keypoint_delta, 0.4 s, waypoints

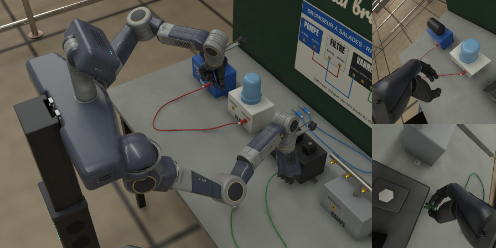R 288 1334 1134, -14 91 38, 32 41 -86, 9, tips 15 36 124, 24 60 125, 6 60 125, -10 43 56, -22 42 51. L 66 1109 1362, 20 96 -20, 34 -26 -90, 25, tips 15 -27 124, 23 -66 125, 6 -66 125, -10 -40 66, -21 -39 59. Base. Camera 1393, -4 69 72, 100 5 0

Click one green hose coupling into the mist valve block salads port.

R506498504502504493497497508t506537480i496479491m499482491r500500500l501499500 L500500500498501504501499496t500500500i500500500m500500500r500500500l499500500 B500500500
